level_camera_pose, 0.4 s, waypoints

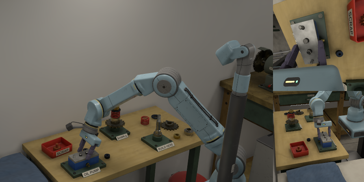R -178 963 1559, -34 90 -26, -60 0 80, 55. Base. Camera 1029, 2 40 92, 100 -6 0
R456741640466590474440500580055 B500500500

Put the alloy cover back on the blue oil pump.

R455741640466590474440500580066
